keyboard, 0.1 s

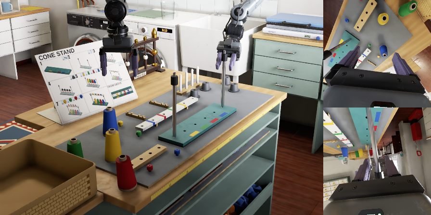R 251 535 1777, -30 50 -81, 94 0 -35, 44. L -145 453 1446, 0 100 0, -99 0 11, 94. Base. Camera 742, 0 37 93, 100 1 0

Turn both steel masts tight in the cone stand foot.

R> r3 L> r3
